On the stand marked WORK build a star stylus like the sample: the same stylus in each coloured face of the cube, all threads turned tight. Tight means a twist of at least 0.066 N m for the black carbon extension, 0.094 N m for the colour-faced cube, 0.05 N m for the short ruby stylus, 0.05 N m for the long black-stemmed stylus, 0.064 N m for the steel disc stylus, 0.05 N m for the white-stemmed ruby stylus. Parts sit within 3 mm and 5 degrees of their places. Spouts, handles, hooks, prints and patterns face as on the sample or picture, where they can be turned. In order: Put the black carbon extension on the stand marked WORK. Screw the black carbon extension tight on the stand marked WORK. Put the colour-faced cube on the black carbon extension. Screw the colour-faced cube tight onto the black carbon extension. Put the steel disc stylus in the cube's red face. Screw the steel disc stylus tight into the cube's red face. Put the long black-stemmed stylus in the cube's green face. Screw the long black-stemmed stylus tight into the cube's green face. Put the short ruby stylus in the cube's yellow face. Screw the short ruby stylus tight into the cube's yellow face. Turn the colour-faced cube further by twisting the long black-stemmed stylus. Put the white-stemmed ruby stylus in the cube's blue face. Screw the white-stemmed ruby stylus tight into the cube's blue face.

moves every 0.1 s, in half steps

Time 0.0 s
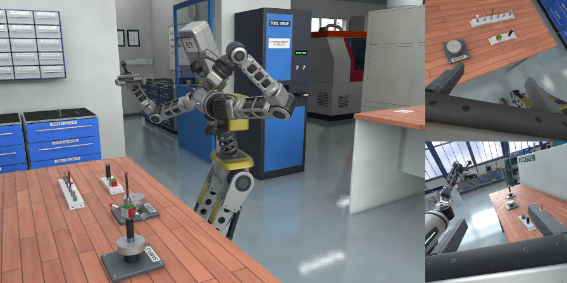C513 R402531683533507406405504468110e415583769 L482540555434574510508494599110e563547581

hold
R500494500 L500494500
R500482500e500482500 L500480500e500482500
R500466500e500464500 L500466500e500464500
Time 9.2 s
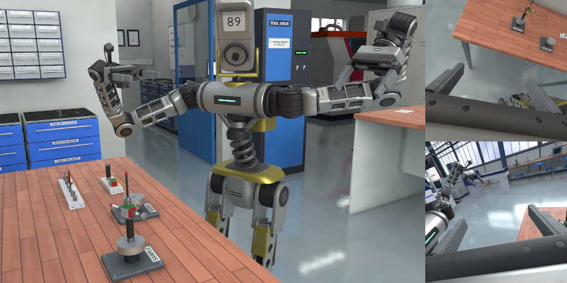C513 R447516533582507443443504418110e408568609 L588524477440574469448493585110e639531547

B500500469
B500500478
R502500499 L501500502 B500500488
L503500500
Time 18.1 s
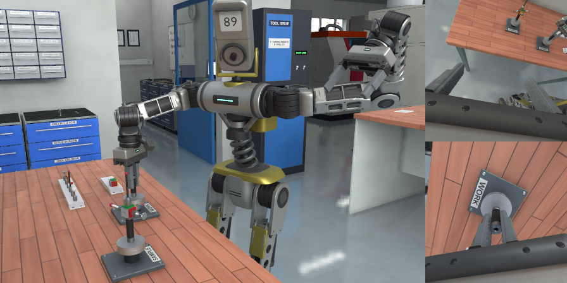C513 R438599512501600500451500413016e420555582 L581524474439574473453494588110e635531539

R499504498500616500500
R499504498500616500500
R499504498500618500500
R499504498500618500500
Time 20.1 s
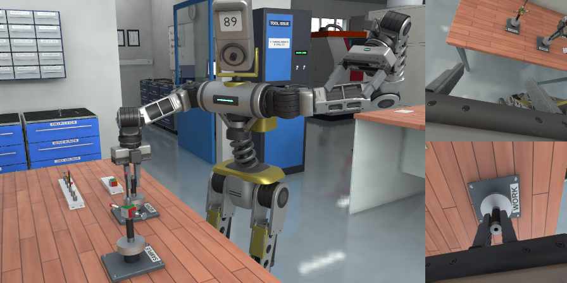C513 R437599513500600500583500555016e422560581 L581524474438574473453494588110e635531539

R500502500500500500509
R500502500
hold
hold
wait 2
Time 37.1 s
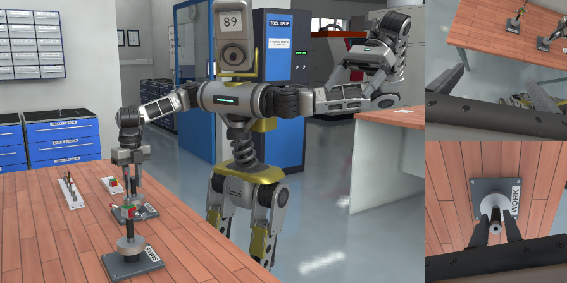C513 R438600512500600500567500575026e421559581 L581524474439574473453494588110e635531539

R498500501500388500500
R500498500500386500500
R500500500500384500500
R500500500500384500500
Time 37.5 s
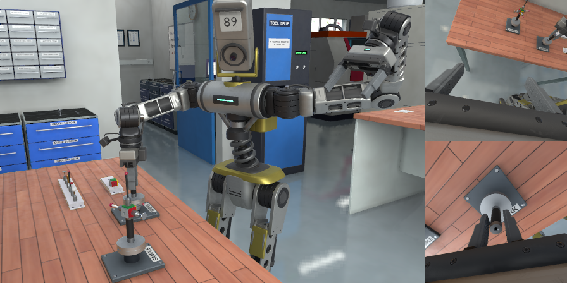C513 R438600512500600500486500599026e420556582 L581524474439574473453494588110e635531539

R500500500500386500500
R500500500500386500500
R500500500500386500500
R500500500500386500500
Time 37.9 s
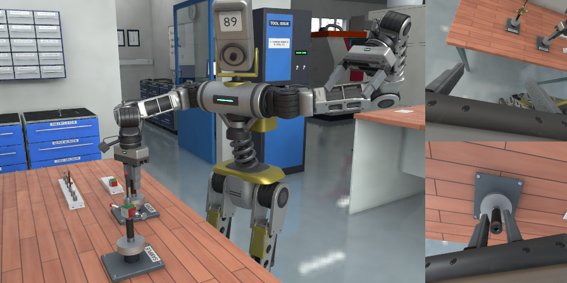C513 R438599512500600500415500553026e419553582 L581524474439574473453494588110e635531539

R500500500500384500500
R500500500500384500500
R500498500500386500500
R500498500500386500500
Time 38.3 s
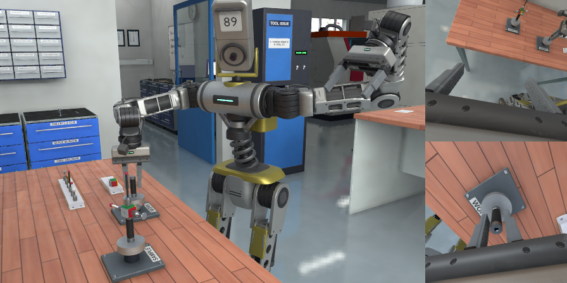C513 R438599512500600500405500468026e419551582 L581524474439574473453494588110e635531539

R500500500500384500500
R500500500500384500500
R500500500500386500500
R500500500502386499500
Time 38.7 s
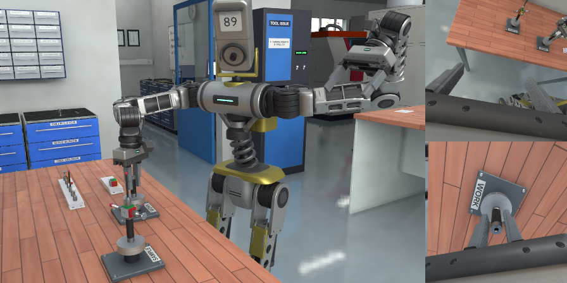C513 R438599513500600500464500407026e419549582 L581524474439574473453494588110e635531539

R500500500502384499500
R500500500500390500500
R500500500500416500500
R500500500500444500486
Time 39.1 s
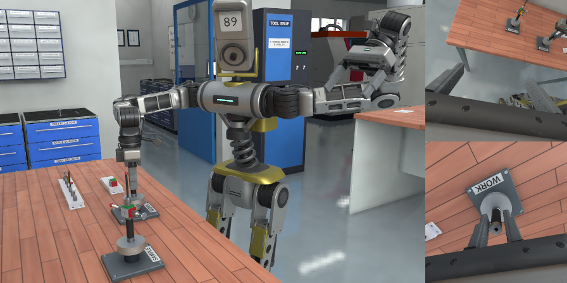C513 R438599512500600500534500406025e419548582 L581524474439574473453494588110e635531539

R500500500500472500500
R500500500500490500500
hold
hold
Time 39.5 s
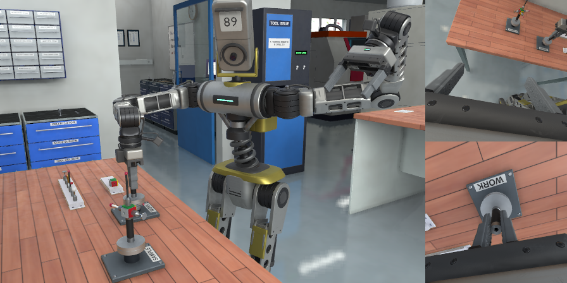C513 R438599513500600500543500410016e418548582 L581524474439574473453494588110e635531539

R500500500500550500500
R500500500500598500500e501512502
R500500500500614500500
R500500500500614500500
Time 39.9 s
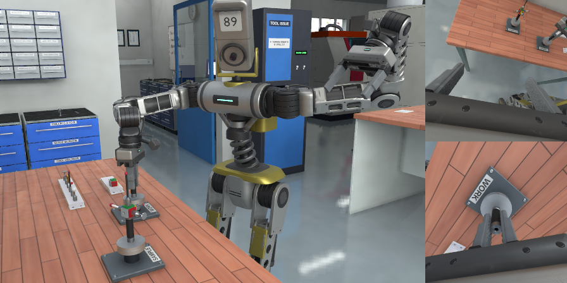C513 R438599512500600500475500403016e419549582 L581524474439574473453494588110e635531539

R500500500500614500500
R500500500500616500500
R500500500500616500500
R500500500500614500500
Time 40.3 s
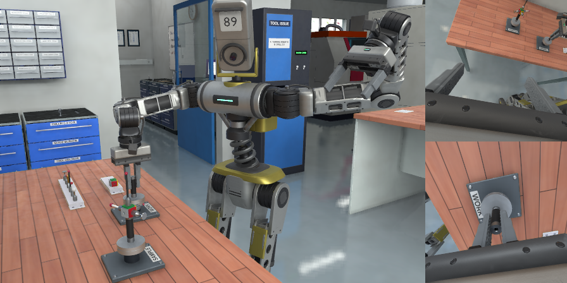C513 R438599512500600500409500458016e419551582 L581524474439574473453494588110e635531539

R500500500500614500500
R500500500500616500500
R500500500500616500500
R500500500500614500500
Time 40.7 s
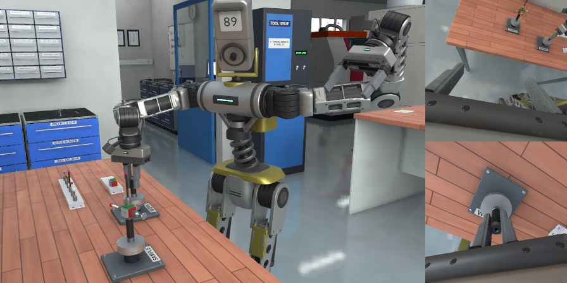C513 R437599512500600500410500543016e419552582 L581524474439574473453494588110e635531539

R500500500500614500500
R500500500500616500500
R500500500500616500500e504516499
R501500502500616500500
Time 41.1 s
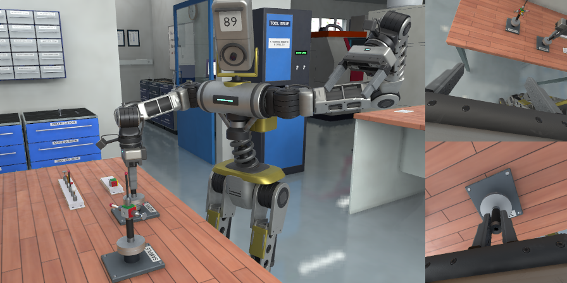C513 R438599512500600500474500597017e420555582 L581524474439574473453494588110e635531539

R500500500500618500500
R499500498500618500500
R500500500500616500500
R503500500500610500500
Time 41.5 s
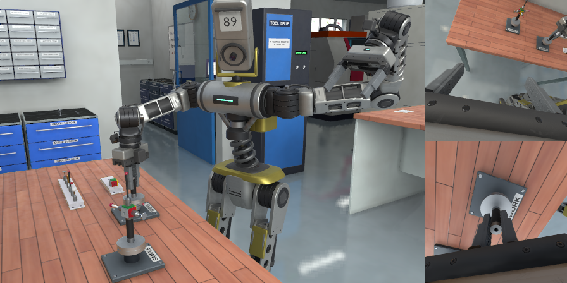C513 R437599513500600500557500582017e421557582 L581524474439574473453494588110e635531539

R502500499500588500500
R500500500500560500510
R498500501500530500509
R500500500500510500500
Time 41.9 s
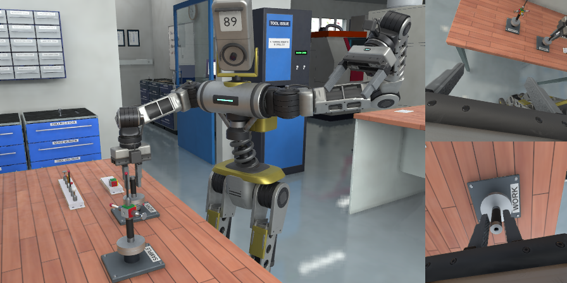C513 R437599512500600500583500556026e421559581 L581524474439574473453494588110e635531539

hold
hold
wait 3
R500484500500498500511
R500464500
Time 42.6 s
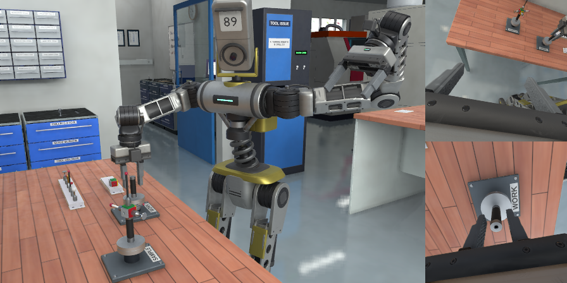C513 R437597512500600500583500556037e421558581 L581524474439574473453494588110e635531539

R500446503498494501500
R496438508497488502508e487458502
R485452521492486506500e473468527
R472474536484486512500e462490553
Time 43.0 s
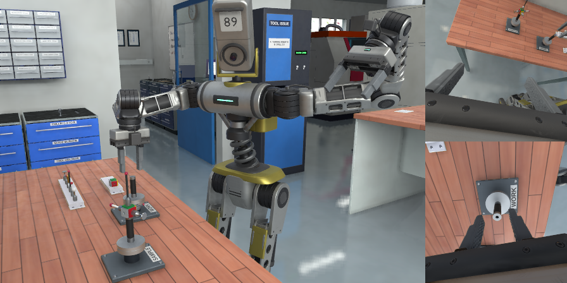C513 R435586516496600495578506563045e418551583 L581524474438574473453493588110e635531539

R461492549473486520500e452506583
R454502556465486526500
R450512567464486529500
R447516576466490528500
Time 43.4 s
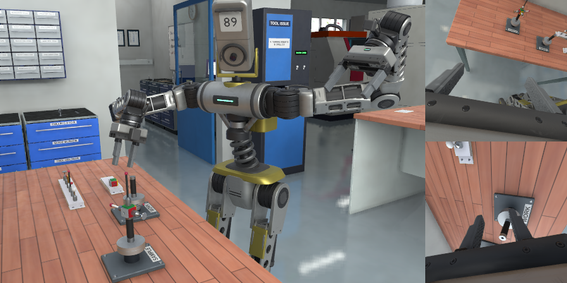C513 R425587529478592468567538564045e408554606 L581524474438574473453493588110e635531539

R445522590476498515500
R443528602493506500500
R446534602512514486500
R454538596527520473500
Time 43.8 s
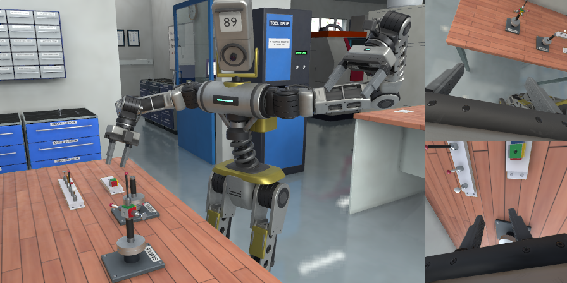C513 R413594551479593469572536559045e405555635 L581524474438574473453493588110e635531539

R463536587535522467500
R470536577539522469500
R475542563534520475500
R480550550526516481500
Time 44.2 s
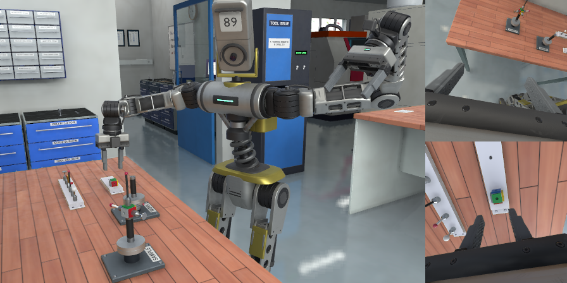C513 R406603567497600496585505552045e406555641 L581524474438574473453493588110e635531539

R488546531514510489500e502502506
R496536511
R498520501
hold
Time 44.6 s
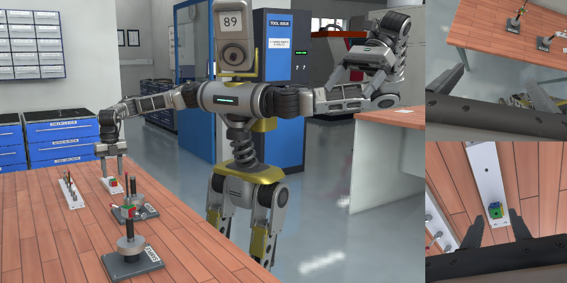C513 R405609569500600500587500550045e407555642 L581524474439574473453494588110e635531539

hold
hold
R500506500
R500514500
R500526500
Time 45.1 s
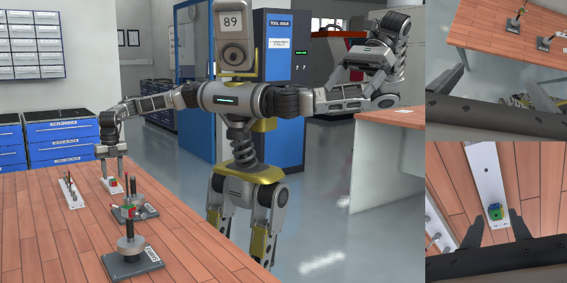C513 R405611569500600500587500550045e407556642 L581524474439574473453494588110e635531539

R500534500
R500528500
R500518500
R500510500
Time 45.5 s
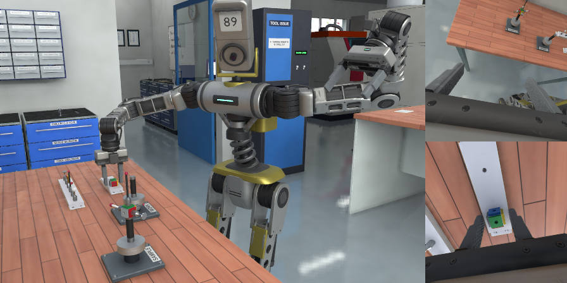C513 R405617569500600500587500550045e407558642 L581524474439574473453494588110e635531539

R500506500501500502479
hold
hold
hold
R500496500500498500500
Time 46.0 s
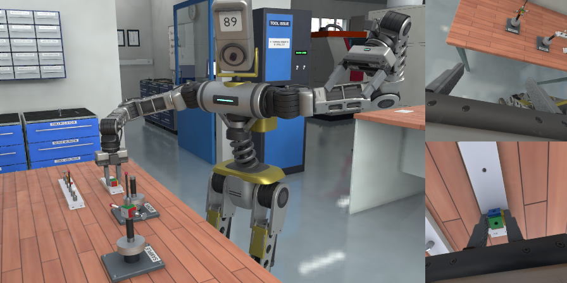C513 R405617569500600500587500550028e407558641 L581524474439574473453494588110e635531539

R500484500500494500500
R502468496498486501500
R507450480492460506500
R516438461484434515500
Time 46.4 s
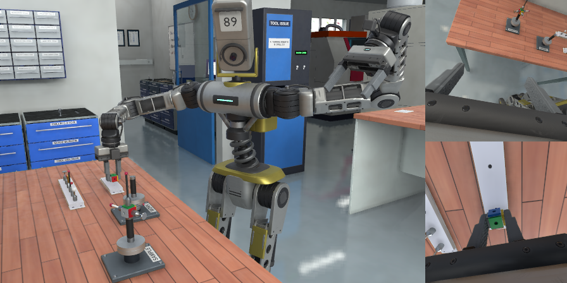C513 R406611567498600497578504563028e407556641 L581524474439574473453494588110e635531539

R521436445477418529500
R526438434474412539500
R528444430478408544500
R529448431485408546500e494486475
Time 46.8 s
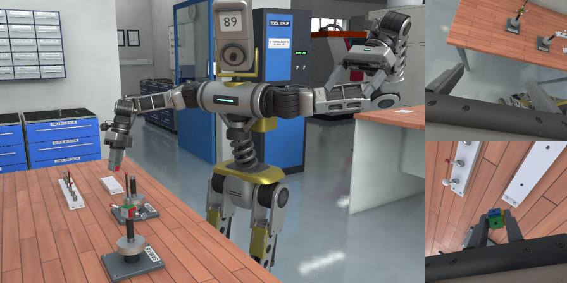C513 R411597554480594473518531593028e406554639 L581524474439574473453494588110e635531539

R530452436498410544500
R532454439511414542500
R533458441519414539500
R532460442525414537500
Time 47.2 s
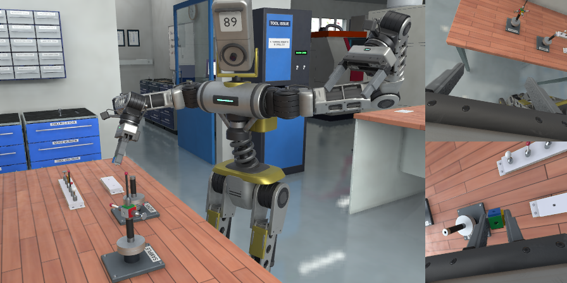C513 R418587540474588461447521582028e404551627 L581524474439574473453494588110e635531539

R533462443531414532500
R536462444538412524500
R540464443546410511500
R543464443550408503500
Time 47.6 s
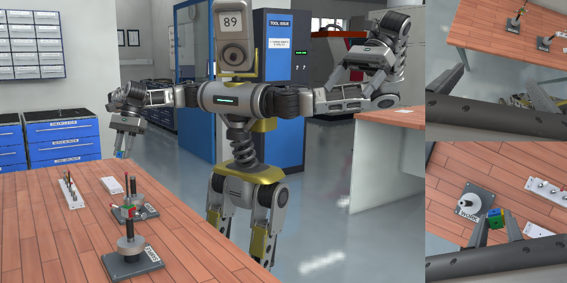C513 R426579527482594472405491531028e406543606 L581524474439574473453494588110e635531539

R544464442548408494500
R544470442543414488500e553450396
R538486450529432489500e547460423
R526502461515450494500e536482448
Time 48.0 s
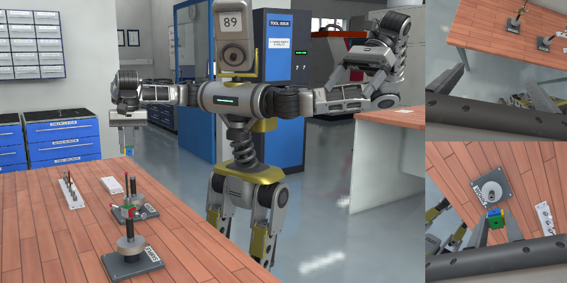C513 R436573515498600497406497467028e417534584 L581524474439574473453493588110e635531539

R512518479505466496500
R502526493502480499500
R499518498500492500500
R500506500
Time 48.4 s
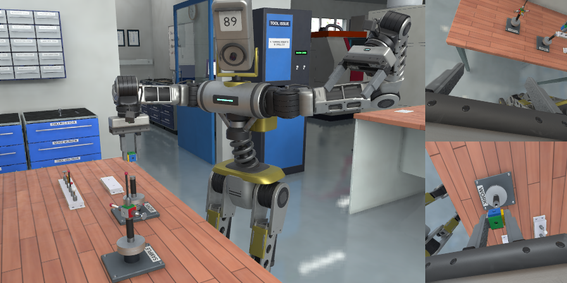C513 R438577512500600500413500451028e419535581 L581524474439574473453494588110e635531539

hold
R498500501500500500500
hold
R500502500
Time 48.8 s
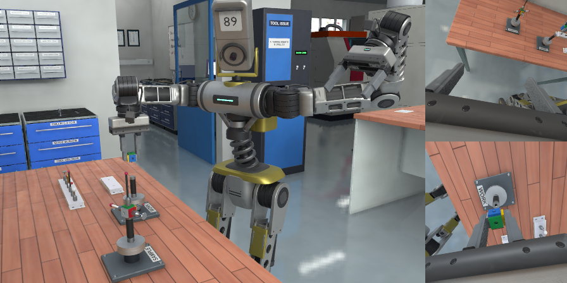C513 R438577512500600500413500451028e419535581 L581524474439574473453494588110e635531539

R500510500
R500520500
R500532500
R500542500
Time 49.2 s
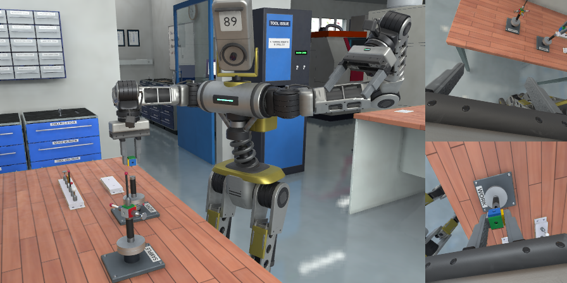C513 R438581512500600500413500451028e419537581 L581524474439574473453494588110e635531539

R500538500
R500526500
R500518500502500499500
R500512500
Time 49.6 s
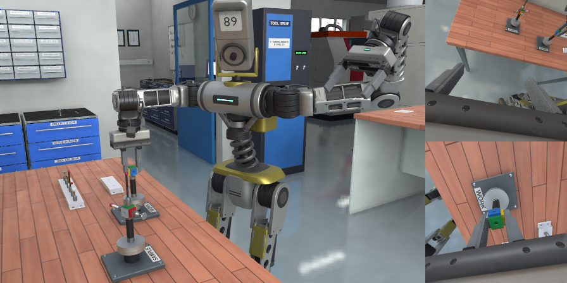C513 R438588513500600500413500451028e418540581 L581524474439574473453494588110e635531539

R500508500
R500508500500508500500
R498504501500548500500
R500504500500592500500
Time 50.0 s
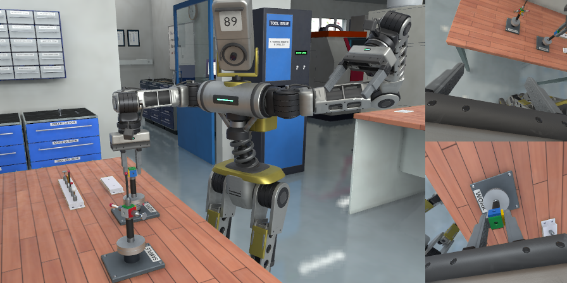C513 R438589512500600500406500465028e418541582 L581524474438574473453494588110e635531539

R500504500500612500500
R500504500500616500500
R498504501500616500500
R498504501500616500500
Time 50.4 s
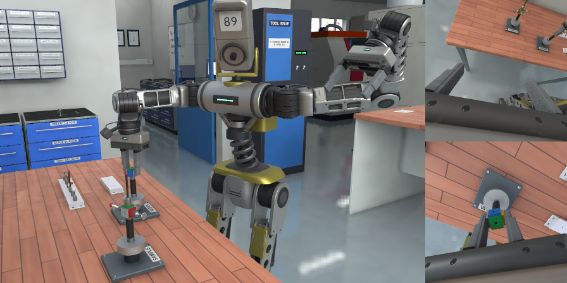C513 R438589512500600500412501548028e418541582 L581524474438574473453494588110e635531539

R500504500501616502500
R500504500501618502500
R498504501500618500500
R498504501500616500500
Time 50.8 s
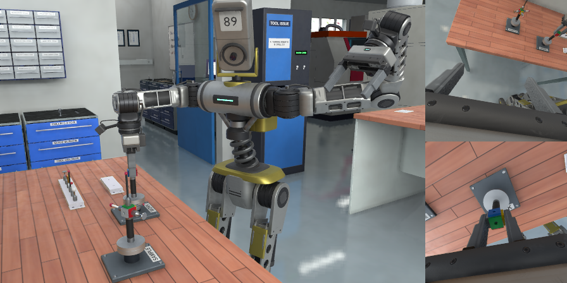C513 R437589512500600499481501598028e418542582 L581524474438574473453494588110e635531539

R498504501501616502500
R500504500501616502500
R498504501500616500500
R498504501500608500500
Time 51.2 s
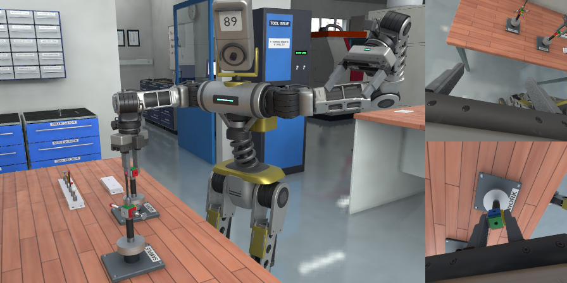C513 R437589513500600499563500578028e418543582 L581524474438574473453494588110e635531539

R500504500501568502500
R500504500501526502500
hold
hold
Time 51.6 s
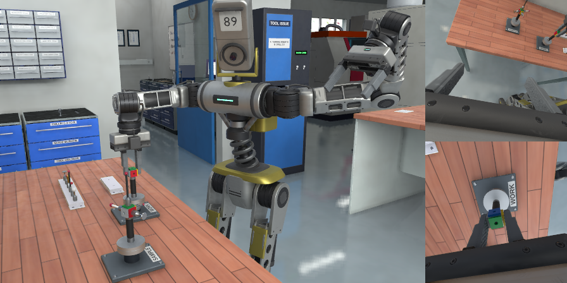C513 R438589513500600500584500555028e418543582 L581524474439574473453494588110e635531539

R500500500500500500500
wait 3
R500500500500500500513
hold
hold
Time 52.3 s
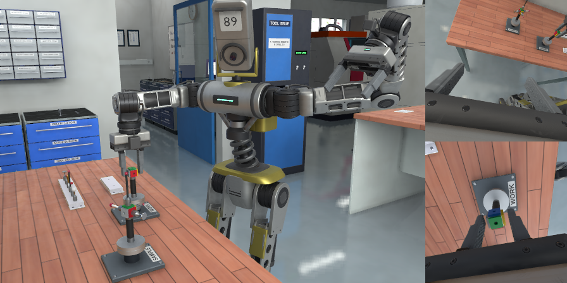C513 R438589513500600500584500555041e418543582 L581524474439574473453494588110e635531539

hold
R500500500500496500500
R500502500500462500500
R500504500500420500500
R498502501500400500500
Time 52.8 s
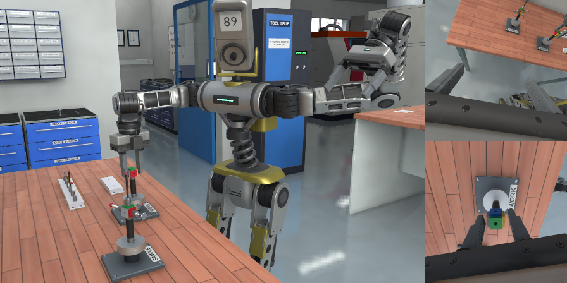C513 R438589512500600500563500577041e418543582 L581524474439574473453494588110e635531539

R498500501501394502500
R500500500501392502500
R502500499502392499500
R500498500502394499500
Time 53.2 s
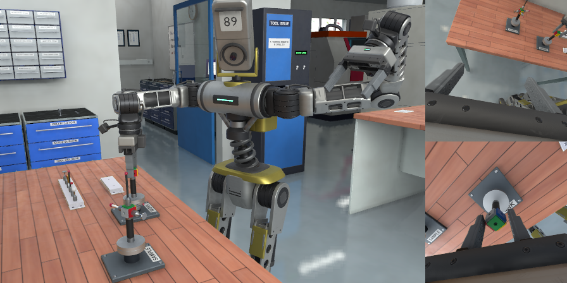C513 R437589513500600500487500599041e418542582 L581524474438574473453494588110e635531539

R500498500500394500500
R500500500500392500500
R500500500500392500500
R500500500500392500500
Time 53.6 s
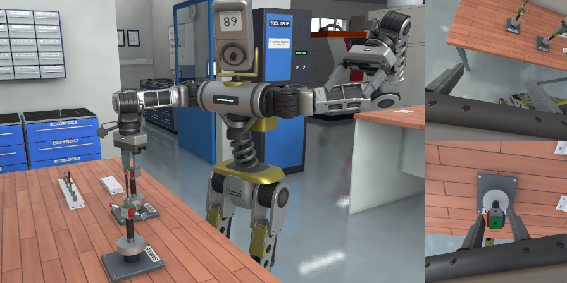C513 R438589513500600500419500558041e418542582 L581524474439574473453494588110e635531539

R500500500500394500500
R500500500502394499500
R500500500502392499500
R500500500500392500500
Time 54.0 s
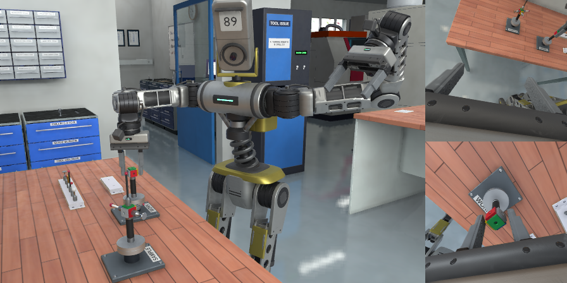C513 R438589513500600501402500480041e418541582 L581524474439574473453494588110e635531539

R500500500500394500500
R499498498500394500500
R499498498499392498500
R500500500500392500500
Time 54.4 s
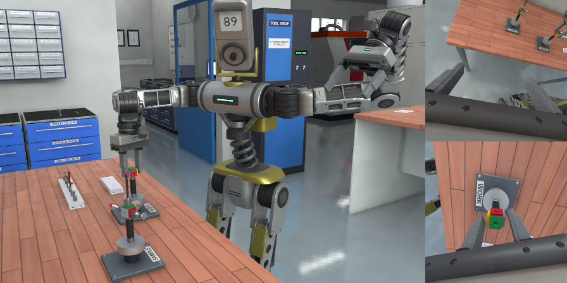C513 R437589512500600500447500415041e418541582 L581524474439574473453494588110e635531539

R501500502500392500500
R500500500502392499500
R500500500502396499500
R500500500500416500500
